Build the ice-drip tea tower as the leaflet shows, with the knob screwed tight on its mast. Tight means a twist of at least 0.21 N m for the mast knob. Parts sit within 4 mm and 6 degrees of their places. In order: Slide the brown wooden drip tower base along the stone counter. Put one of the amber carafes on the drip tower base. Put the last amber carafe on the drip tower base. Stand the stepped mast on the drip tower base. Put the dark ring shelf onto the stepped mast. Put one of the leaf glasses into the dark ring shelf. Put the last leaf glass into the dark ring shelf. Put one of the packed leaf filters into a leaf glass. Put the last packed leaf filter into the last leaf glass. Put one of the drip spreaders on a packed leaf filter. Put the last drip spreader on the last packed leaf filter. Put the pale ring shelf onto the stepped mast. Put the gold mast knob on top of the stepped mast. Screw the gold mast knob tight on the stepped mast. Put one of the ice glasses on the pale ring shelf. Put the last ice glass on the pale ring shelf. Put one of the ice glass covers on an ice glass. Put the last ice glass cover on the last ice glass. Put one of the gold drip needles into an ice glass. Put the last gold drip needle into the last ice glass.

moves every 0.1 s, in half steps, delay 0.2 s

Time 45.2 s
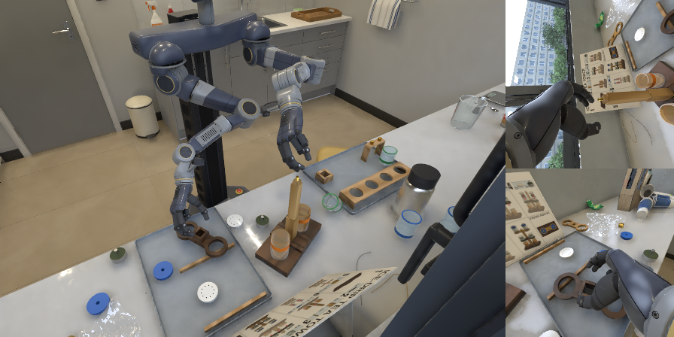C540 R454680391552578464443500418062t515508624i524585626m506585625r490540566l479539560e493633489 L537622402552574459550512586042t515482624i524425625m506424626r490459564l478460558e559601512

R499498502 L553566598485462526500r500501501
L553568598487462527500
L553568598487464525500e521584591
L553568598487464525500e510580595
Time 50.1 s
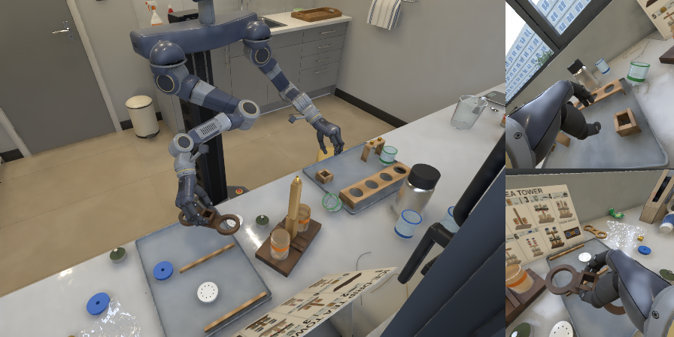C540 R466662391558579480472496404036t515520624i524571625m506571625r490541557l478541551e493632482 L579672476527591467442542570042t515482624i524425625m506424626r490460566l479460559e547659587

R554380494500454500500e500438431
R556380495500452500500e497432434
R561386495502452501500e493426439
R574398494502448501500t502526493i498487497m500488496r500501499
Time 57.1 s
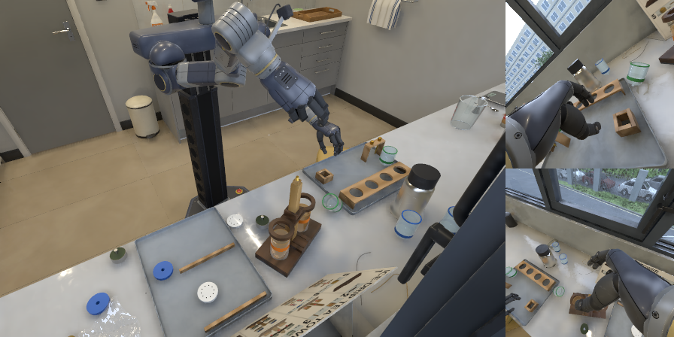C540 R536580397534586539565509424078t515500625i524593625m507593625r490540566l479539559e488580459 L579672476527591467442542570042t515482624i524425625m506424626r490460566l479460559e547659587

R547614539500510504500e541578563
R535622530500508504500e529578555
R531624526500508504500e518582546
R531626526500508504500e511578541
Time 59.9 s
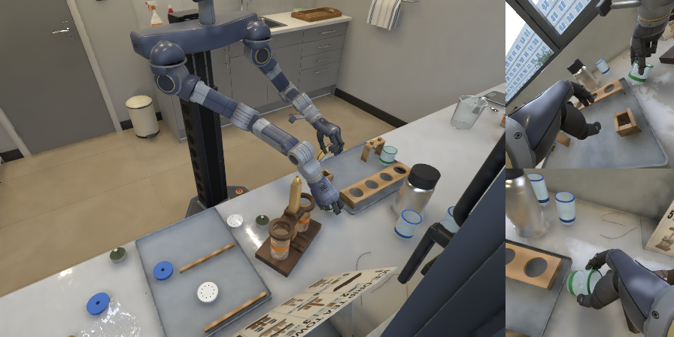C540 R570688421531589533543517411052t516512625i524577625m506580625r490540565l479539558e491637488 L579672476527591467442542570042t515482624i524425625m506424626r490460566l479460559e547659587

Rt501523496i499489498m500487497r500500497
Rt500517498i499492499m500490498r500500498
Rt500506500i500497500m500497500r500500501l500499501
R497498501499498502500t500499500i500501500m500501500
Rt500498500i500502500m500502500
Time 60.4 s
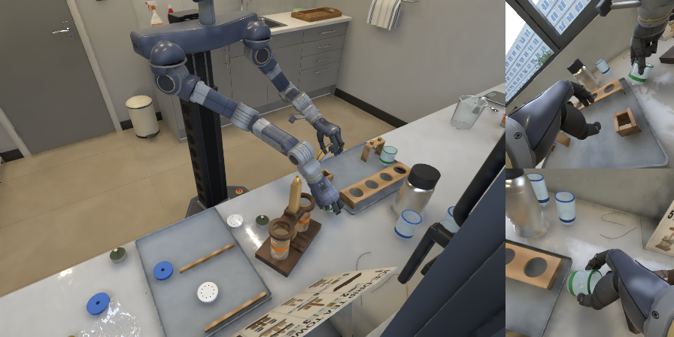C540 R570688421531589533543517411051t516512624i524576625m507580625r490540561l479540555e491637488 L579672476527591467442542570042t515482624i524425625m506424626r490460566l479460559e547659587

Rt500497500i500504500m500503500
Rt500496500i500504500m500504500
Rt500489500i500514500m500511500r500500502l500500501
R496496500t500491500l500500502
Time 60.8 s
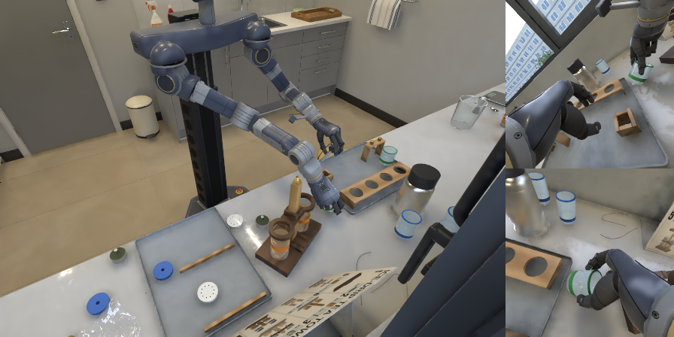C540 R570688421530590532543518412057t516509624i524580625m507583625r490540563l479539556e491637488 L579672476527591467442542570042t515482624i524425625m506424626r490460566l479460559e547659587

R496492500t500495500r500500502
R497474501
R498452499r500500501l500500501e509480504 L499498497t500504500i500496500m500496500
R498442499e513474505 L508490482507502499500t500513500i500487500m500488500
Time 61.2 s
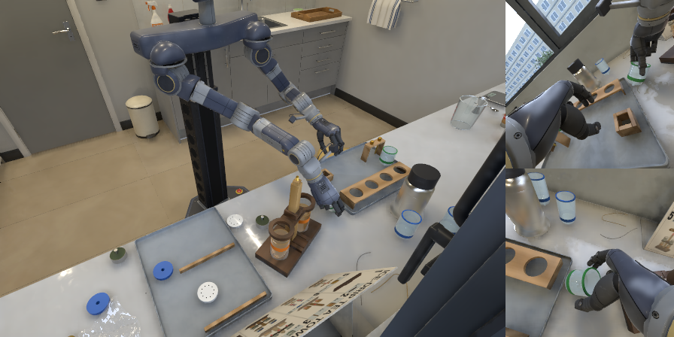C540 R570687421530590533543518412077t515500625i524592625m507592625r491540565l479539558e492637488 L579672476527591467442542570042t515482624i524425625m506424626r490460566l479460559e547659587

R490442502498500499500e511480511 L519478460515504495500t500517500i500483500m500483500
R463442511491500501500 L528466432525506493500
R433436522484498502500 L535458411532506491500
R408430529480498502500 L531456394534508490500e582402359
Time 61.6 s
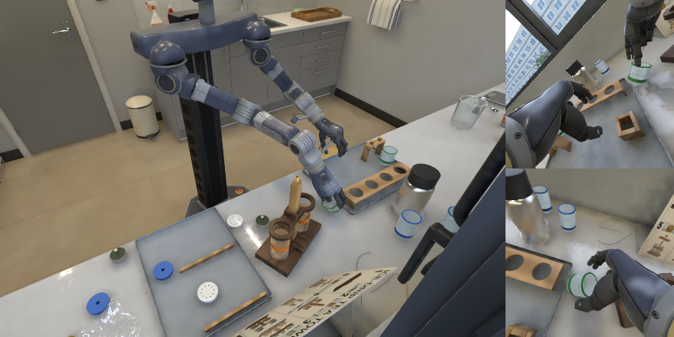C540 R568674422531590531543516411078t515500625i524593625m507593625r491540566l479539559e494633493 L583670471528593474444537574071t515496625i524410625m506410626r490460566l479460559e559652576

R391426528476498501500 L521458385534508490500e555398352
R381434520473496502500 L504470380535508489500e518408345
R375446509472496504500 L484488381537508489500e482422343
R370464494474496505500 L460516393540510488500e453440353
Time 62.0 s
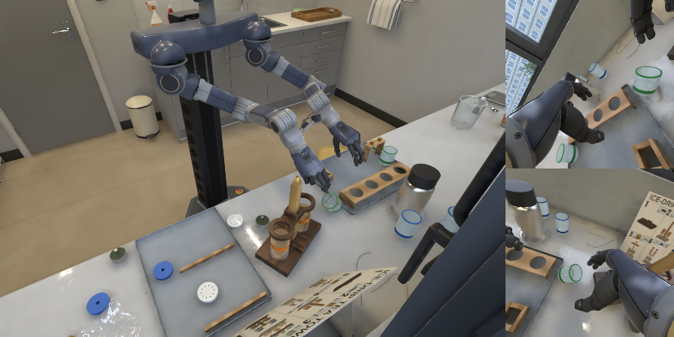C540 R548659427530594515544501410078t515500625i524593625m507593625r491540566l479539559e488642508 L589661448533594498451520585078t515500624i524407625m506407626r490460566l479460559e571631543

R369478481474496505500 L438540409540510488500e428460366
R370496468474496505500 L426558433537508489500e415480387
R375514457474496505500 L426564454532508490500
R387532443472498504500e439560475 L442554472525506491500
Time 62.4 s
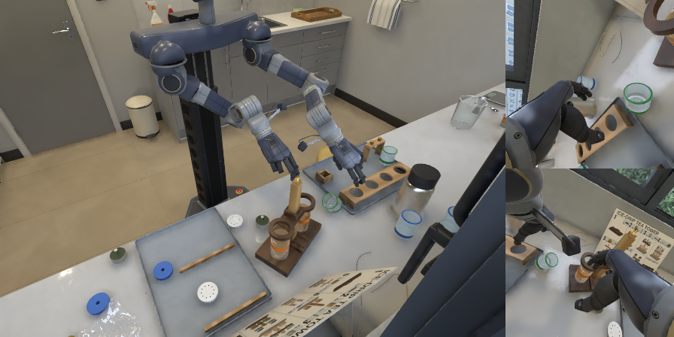C540 R520652424527596496546483413078t515500625i524593625m507593625r491540566l479539559e478653510 L579666426541588523457497590078t515500624i524407625m506407626r490460566l479460559e556621514

R402548433471498503500e427558477 L460538486516504493500
R421562429472496504500 L480518496
R437568426475498503500 L495506502501502498500
R457558441482500501500
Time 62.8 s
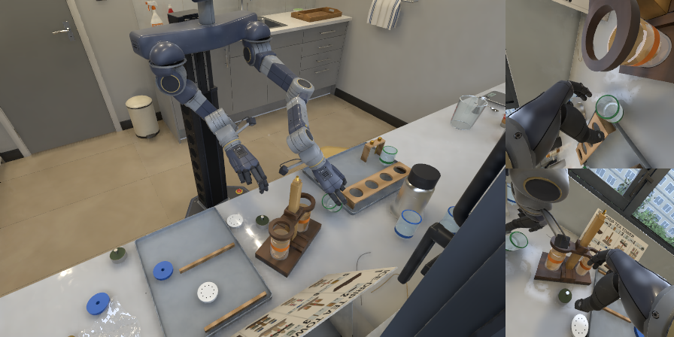C540 R497661410525594477549467419078t515500625i524593625m507593625r491540566l479539559e463666505 L568676421547581536460484590078t515500624i524407625m506407626r490460566l479460559e544621504

R474542459487500501500
R489522480
hold
hold
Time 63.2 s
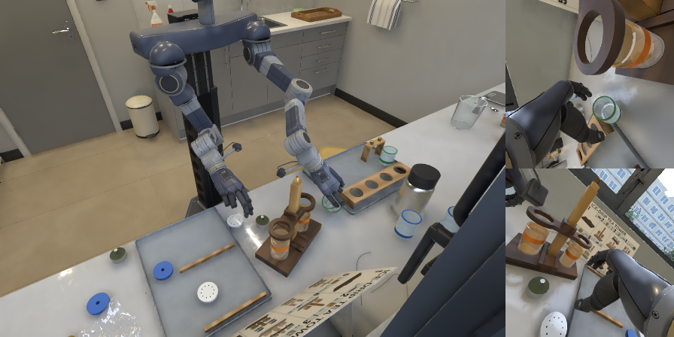C540 R488672398523591466551458424078t515500625i524593625m507593625r491540566l479539559e452671503 L568676421547581535461484590078t515500624i524407625m506407626r490460566l479460559e544621504

hold
hold
hold
R501498503
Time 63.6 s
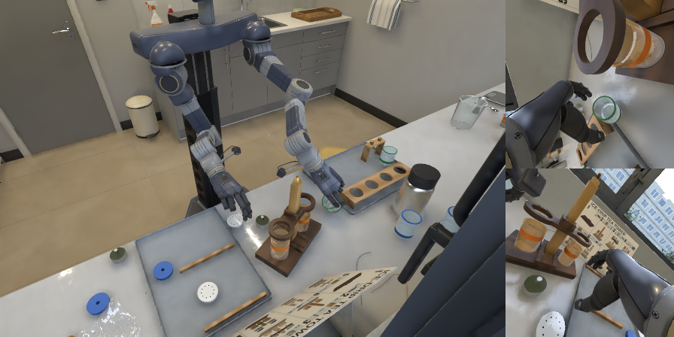C540 R488672398523591465550458424078t515500625i524593625m507593625r491540566l479539559e452671503 L568677421547581535461484590078t515500624i524407625m506407626r490460566l479460559e544622504

R503498503
hold
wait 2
L509512504495500511500
L517526507490498520500t500495500i500505500m500504500
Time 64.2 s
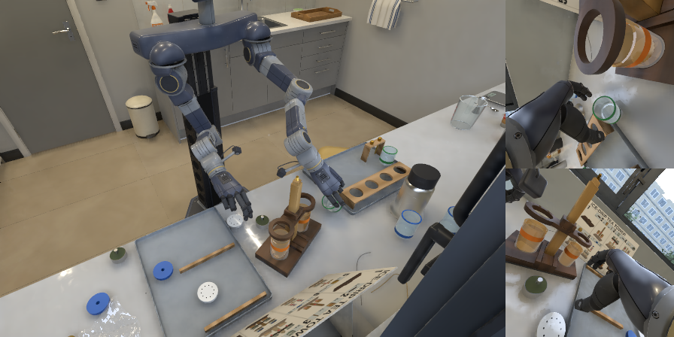C540 R489672398523591465550458424078t515500625i524593625m507593625r491540566l479539559e453671503 L568677421547581535461484590078t515500624i524407625m506407626r490460566l479460559e544622504

L514532508490498513500t500488500i500513500m500512500
L505534504495500507500t500488500i500513500
L499532502t500489500i500511500m500512500
L497530503t500496500i500505500m500505500
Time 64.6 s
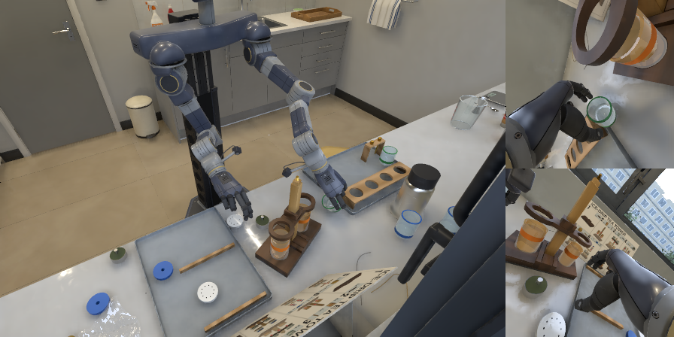C540 R489672398523591465550458424078t515500625i524593625m507593625r491540566l479539559e453671503 L570684421539587531461485591057t515490624i524418625m506417626r490460566l479460559e547625507

L498518504t500502500i500499500m500505499
Lt501493500i500504500
Lt502484498i499508499m500506498r500500497l500500498
Lt502477497i499511499m500508498
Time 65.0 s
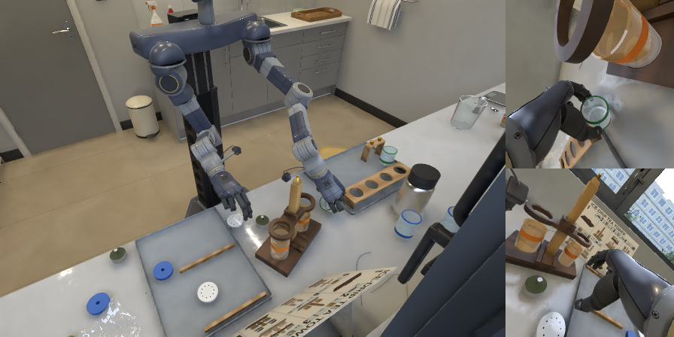C540 R489672398523591465550458424078t515500625i524593625m507593625r491540566l479539559e453670503 L570688421538587531462485591052t514489624i524420625m506423625r490460566l479460559e545627507

Lr500500497l500500497
Lt503477496i499514498m500510498r500500497
Lt502483498i499510499m500507499r500500498
Lt501494500i500503500m500502500r500500501l500500501
Lt500501500i500499500m500499500
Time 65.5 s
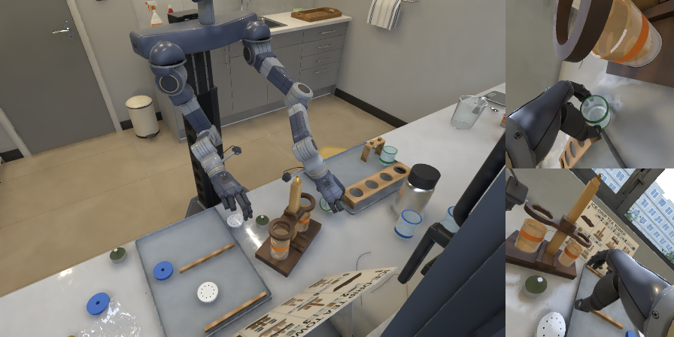C540 R489672398523591465550458424078t515500625i524593625m507593625r491540566l479539559e453670503 L570688421538587531462485591049t514487624i524420625m506424625r490460561l479460556e545627507

Lt500502500i500498500m500498500
Lt500503500i500497500m500497500
Lt500504500i500496500m500496500
Lt501511500i500489500m500486500r500500502l500500501
L499496502t501509500m500486500l500500502
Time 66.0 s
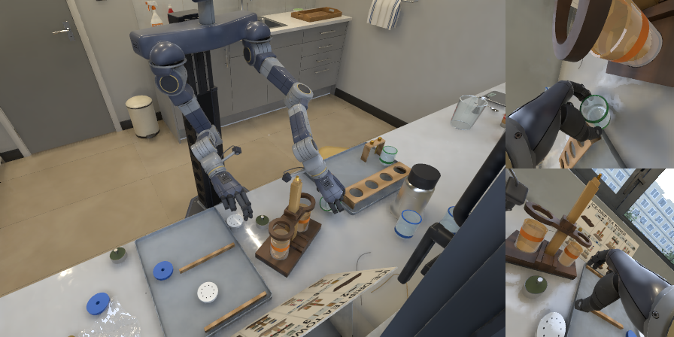C540 R489672398523591465550458424078t515500625i524593625m507593625r491540566l479539559e453671503 L570688421538587531462485591057t514491624i524417626m506421625r490460563l479460557e545627507

L499492502
L499474502r500499501
L498452504l501500501
L498442504r500500501
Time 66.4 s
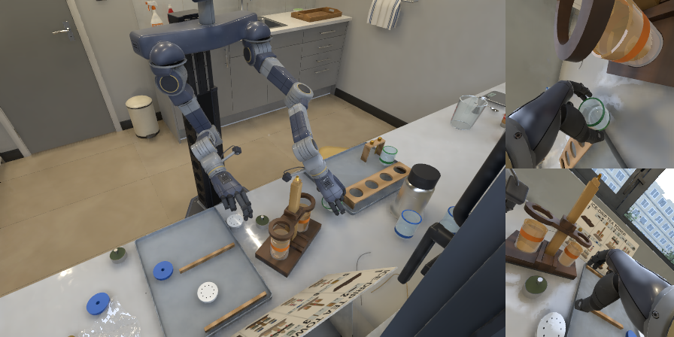C540 R489672398523591465550458424078t515500625i524593625m507593625r491540566l479539559e453671503 L570686421538587531462485591078t515500624i524407626m506407625r490460565l478460559e546626507

L499446502501500498500
L487470499505504487500e491480485
L477494497509506478500
L484502498507506483500
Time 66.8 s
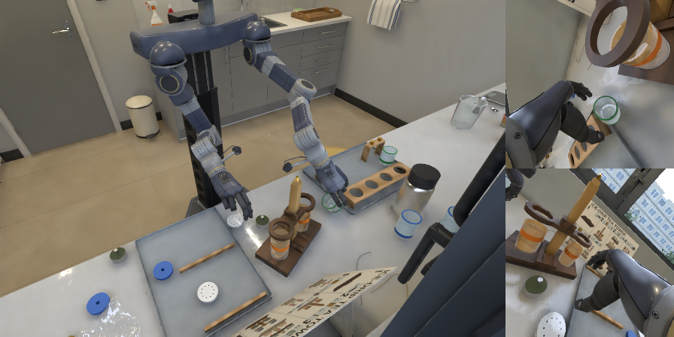C540 R489672398523591465550458425078t515500625i524593625m507593625r491540566l479539559e453671503 L570676421540586531462485591078t515500624i524407626m506407625r490460566l479460559e548623508

hold
hold
hold
hold
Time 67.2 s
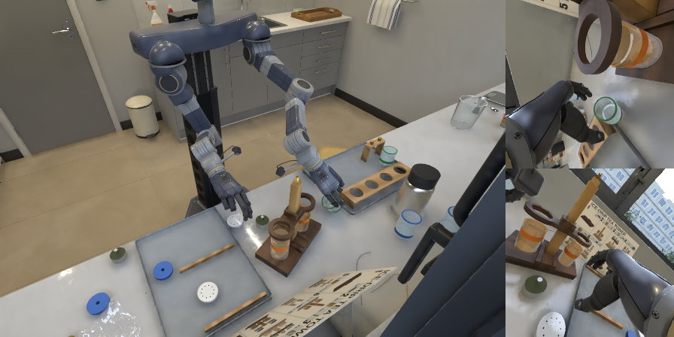C540 R489672398523591465550458424078t515500625i524593625m507593625r491540566l479539559e452670503 L568676420549581533463485592078t515500624i524407626m506407625r490460566l479460559e545622505

hold
L498498504
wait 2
L504496506497494507500
L508494508495490513500
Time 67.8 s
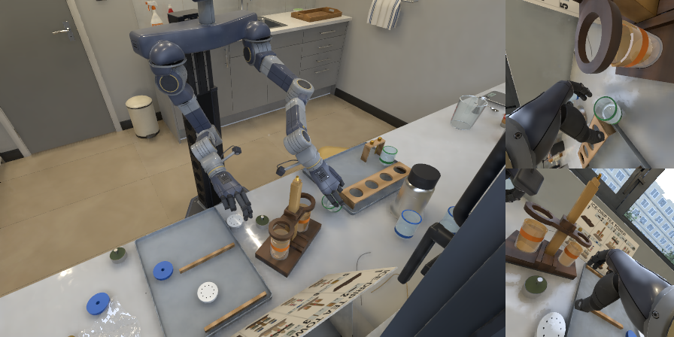C540 R489672398523591465550458424078t515500625i524593625m507593625r491540566l479539559e452670503 L568676421549581533463485592078t515500624i524407626m506407625r490460566l479460559e546622505

L510494506494490515500
L508494506494492515500
L505496504496496509500
hold
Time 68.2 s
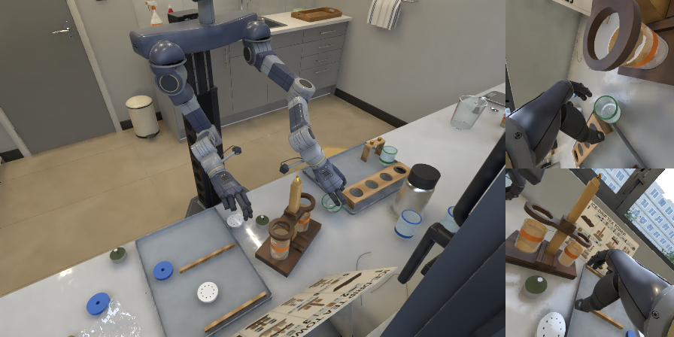C540 R489672398523591465550458424078t515500625i524593625m507593625r491540566l479539559e452670503 L569675421539586533459485590078t515500624i524407626m506407625r490460566l479460559e548621507

hold
L499514502499500502500
L501532503t500496500i500504500m500504500
L500538504t500488500i500512500m500512500
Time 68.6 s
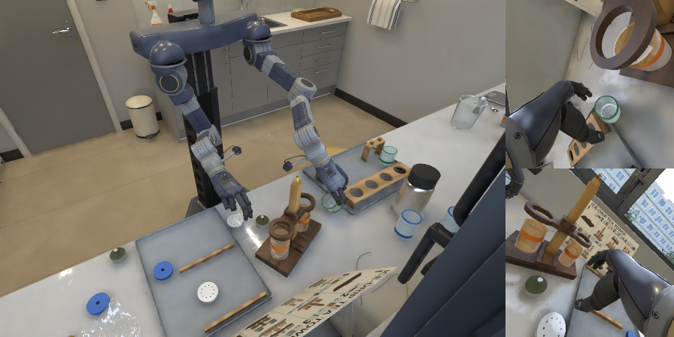C540 R489672398523591465550458424078t515500625i524593625m507593625r491540566l479539559e452670503 L569675421537587532459484590078t515500624i524407626m506407625r490460566l479460559e548622507

L499538502t500488500m500512500
L499534502t500489500i500511500m500512500
L498530504t500491500i500505500m500505500
L498518504t500502500i499500500m500505500
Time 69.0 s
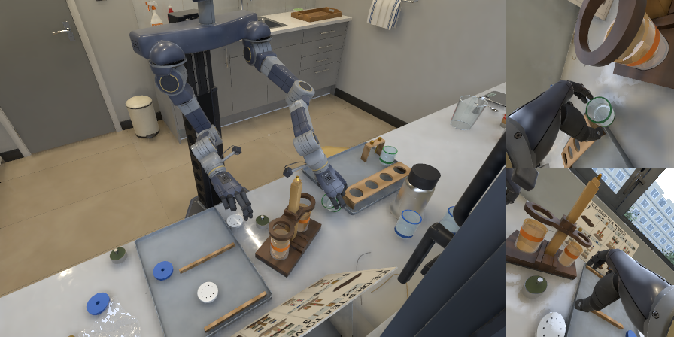C540 R489672398523591465550458424078t515500625i524593625m507593625r491540566l479539559e452670503 L570684421536588532459484590055t515489624i524418626m506418625r490460566l479460559e545625507

Lt501494499i499504499m500502499r500500499l500500499
L500504504t502485498i499508499m500505498r500500497l500500497
Lt502477497i500511499m500507498
Lr500500497l500500497
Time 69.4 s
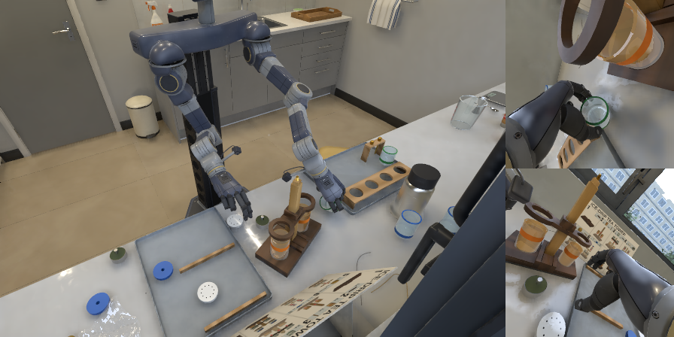C540 R489672398523591465550458424078t515500625i524593625m507593625r491540566l479539559e452670503 L569687421536588532459484590052t514488624i523420625m506423625r490460565l479460559e545626507

Lt503477497i499513499m500509499r500500497
L501498503m500510498r500500497l500499498
L503478503r500500497l501499498
L501452507497500501500i499513498r500500497l500499498
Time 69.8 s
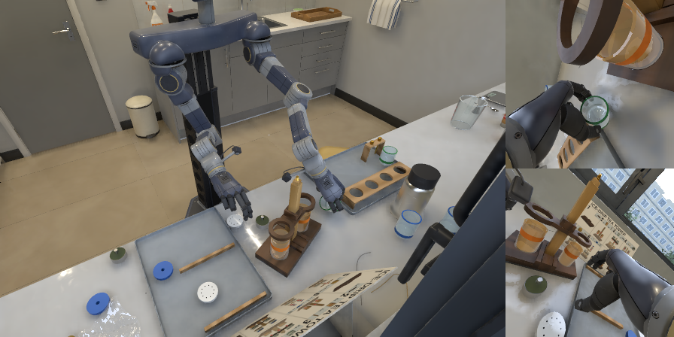C540 R489672398523591465550458424078t515500625i524593625m507593625r491540566l479539559e452670503 L569687421536588532459484590050t514487624i524420626m506423625r490460561l479460555e545626506

L499430523488494508500e553486535
L499420545480486518500r499499498l500500498
L498412562476482527500
L498404568473480530500
